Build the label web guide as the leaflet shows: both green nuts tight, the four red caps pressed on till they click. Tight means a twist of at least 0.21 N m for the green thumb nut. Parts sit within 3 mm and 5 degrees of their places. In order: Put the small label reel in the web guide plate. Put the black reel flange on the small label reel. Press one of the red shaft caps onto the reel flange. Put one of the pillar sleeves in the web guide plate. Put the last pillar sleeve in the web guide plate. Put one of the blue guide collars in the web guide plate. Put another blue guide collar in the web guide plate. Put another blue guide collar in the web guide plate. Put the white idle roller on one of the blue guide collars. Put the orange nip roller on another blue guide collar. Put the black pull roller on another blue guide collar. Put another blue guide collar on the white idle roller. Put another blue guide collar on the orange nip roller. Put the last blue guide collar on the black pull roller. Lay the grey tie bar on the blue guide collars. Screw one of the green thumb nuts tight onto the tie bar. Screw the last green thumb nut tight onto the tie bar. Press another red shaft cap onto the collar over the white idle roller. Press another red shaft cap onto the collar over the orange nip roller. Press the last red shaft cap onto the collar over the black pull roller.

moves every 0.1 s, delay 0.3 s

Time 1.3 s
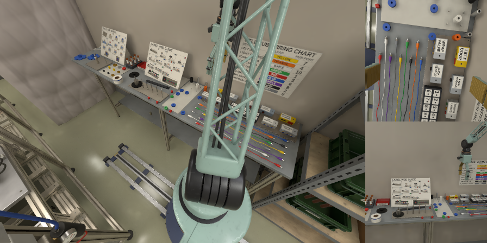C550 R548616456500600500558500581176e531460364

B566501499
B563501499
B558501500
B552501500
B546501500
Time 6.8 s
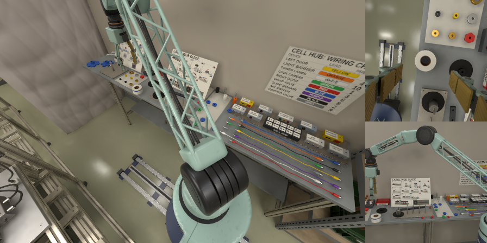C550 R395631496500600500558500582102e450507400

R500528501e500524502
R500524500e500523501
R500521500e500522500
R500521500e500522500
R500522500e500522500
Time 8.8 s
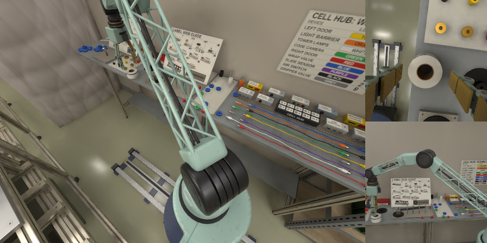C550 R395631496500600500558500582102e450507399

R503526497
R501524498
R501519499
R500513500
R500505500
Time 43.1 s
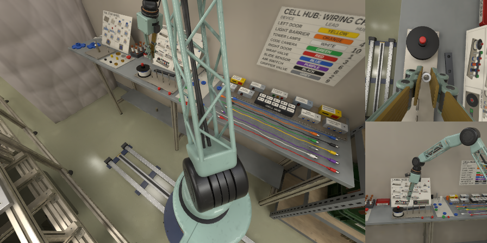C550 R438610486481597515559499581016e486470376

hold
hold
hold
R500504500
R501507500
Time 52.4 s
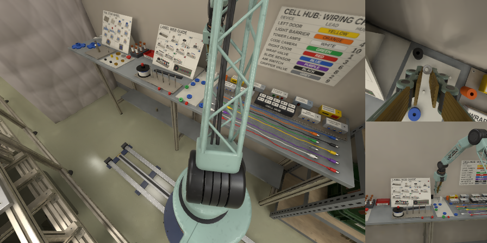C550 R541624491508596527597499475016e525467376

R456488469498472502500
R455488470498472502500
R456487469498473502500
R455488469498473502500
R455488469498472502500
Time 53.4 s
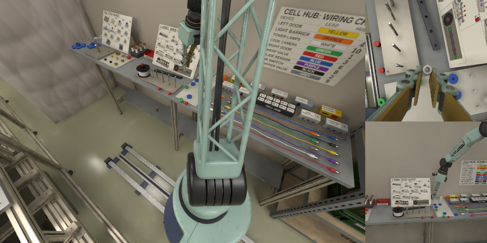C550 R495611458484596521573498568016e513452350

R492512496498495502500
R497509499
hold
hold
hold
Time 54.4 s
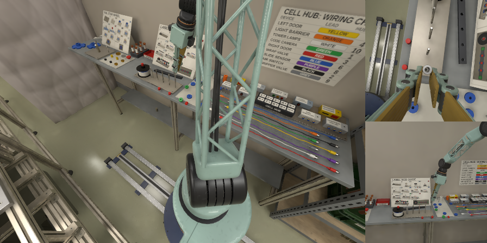C550 R485614452479597514557500582016e511453352

R500516500
R500522500
R500525500
R500528500
R500527500
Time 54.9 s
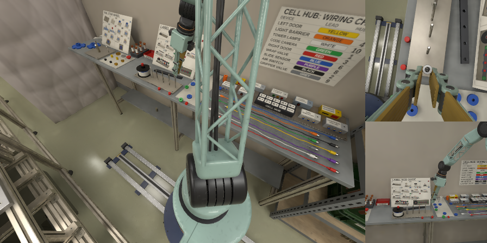C550 R485620452479597515557500582016e510456357

R500526500
R500524501
R500517501
R500512501
hold
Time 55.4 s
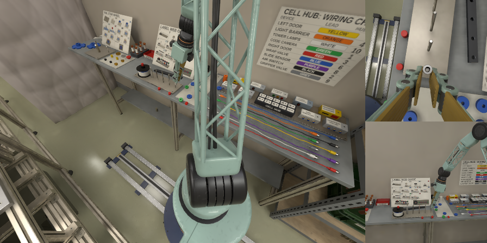C550 R485635451478597515557500582016e510461367

hold
hold
R500501500500500500536
hold
hold
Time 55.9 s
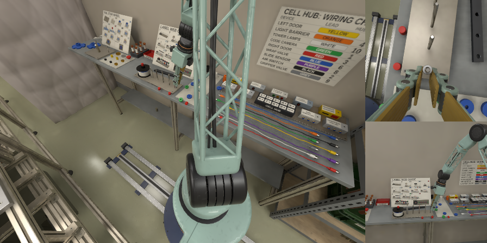C550 R485639452479597515557500582016e509462369

R500500500
hold
hold
R500498500
R500490500
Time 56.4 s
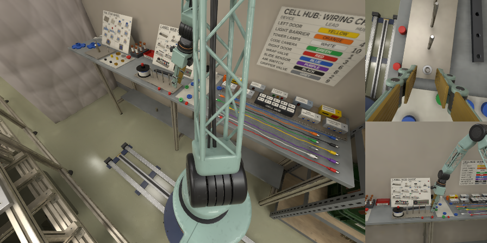C550 R485639452479597515557500582052e509462369

R502481498
R507478492499500498500
R514482486497500496500
R521493478495500493500
R527503473494501491500
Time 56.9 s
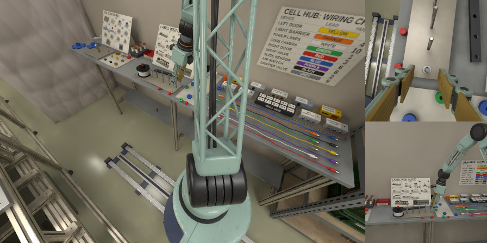C550 R486633451479597515557500582052e510459364

R531509467493500490500
R533510466492500489500
R528508471493500490500
R519506479494500492500
R510503488
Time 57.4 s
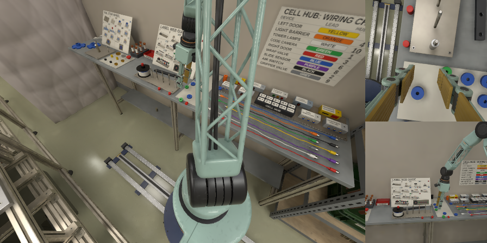C550 R497632440490599508557499582052e511456359

hold
hold
hold
hold
R500510499
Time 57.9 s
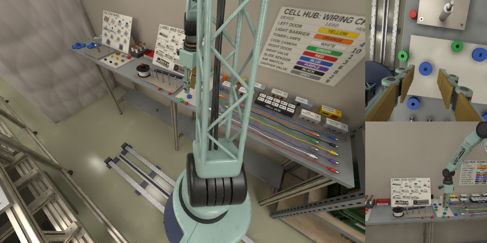C550 R506634430499600501557500582052e511456358

R500520498
R500526499
R500523500500500499500
R501518501
R500513500
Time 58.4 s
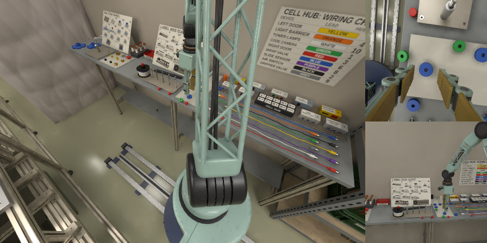C550 R506638430500600500557500582052e511458361

hold
R500501499
hold
hold
R500500500500500500472
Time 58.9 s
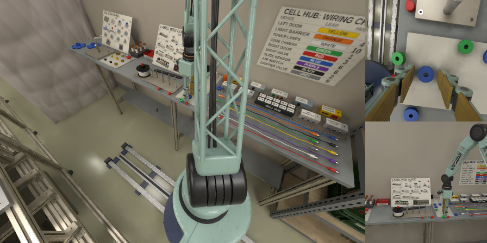C550 R506647430501600500557500582052e510462368

hold
hold
hold
hold
hold
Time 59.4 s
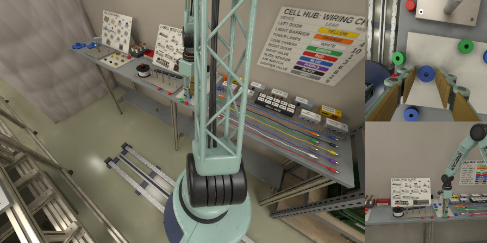C550 R506647430501600500557500582039e510462368

R500498500
R500489500
R500478500
R500470500
R499468501
R497465502
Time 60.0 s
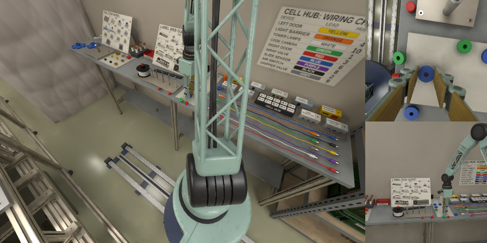C550 R506642430501600501557499582035e510459364

R494465505
R487467511
R478471519
R468480527
R461490533
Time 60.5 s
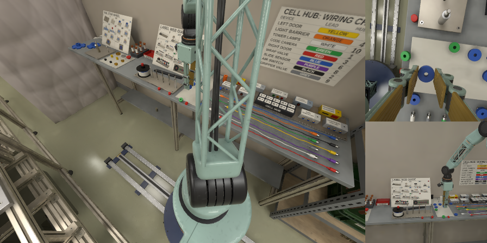C550 R503624432501600501557499582035e510453352

R457497536
R455498537
R455499537
R455500537
R456499536
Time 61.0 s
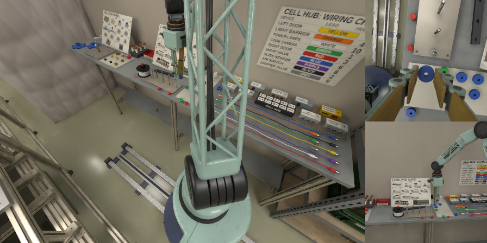C550 R484618448502600499557500582035e501458360

R456498536
R456499536
R457500535
R462501532
R470503525
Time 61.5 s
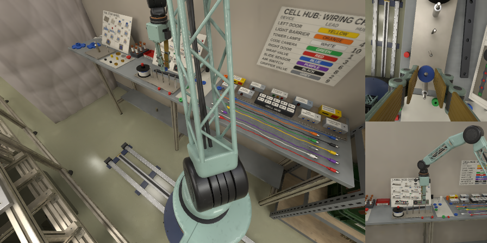C550 R461616467502600499557500582035e489468373

R481509516
R490515508
R496513503
R498505501
hold
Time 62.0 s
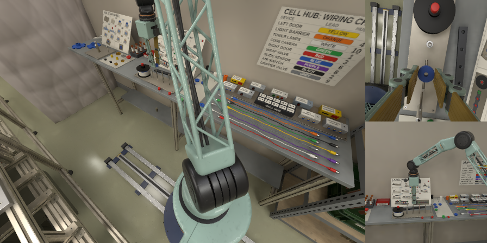C550 R448619478502600499557500582035e481476382

R500500500500500501500
hold
hold
R500503500
R500507500
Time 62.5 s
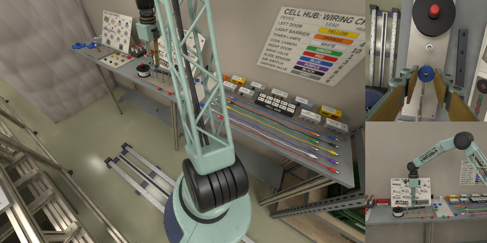C550 R447621478500600500557500582035e481476382

R500510500
R500511499
R500517500
R499524500
R500530500
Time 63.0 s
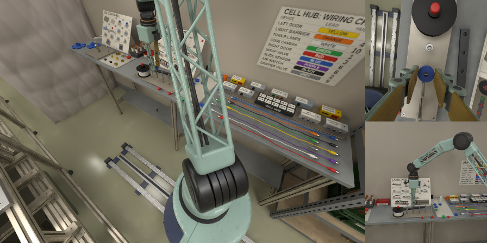C550 R447624478500600500557500582035e481477384

R500530500
R500530500
R500529500
R500522500
R500513500
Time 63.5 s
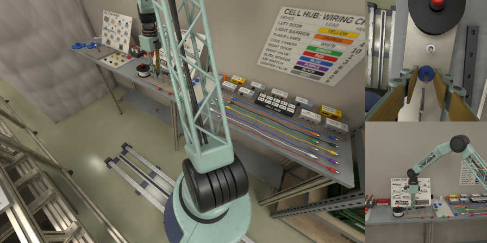C550 R447637478500600499557500582035e479482388

hold
R500502500
hold
hold
R500500500500500500517
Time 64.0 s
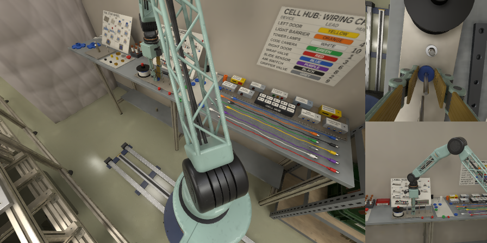C550 R447645478500600500557500582035e478486392

hold
hold
hold
R500498500
R500489500
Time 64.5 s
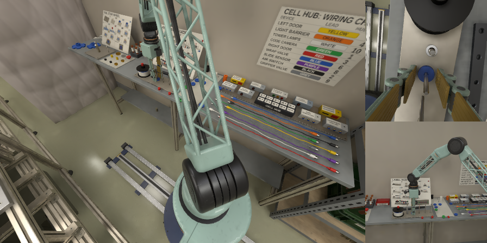C550 R447645478500600500557500582052e478485392

R500477500
R500467500
R501463500
R506461499
R513462499
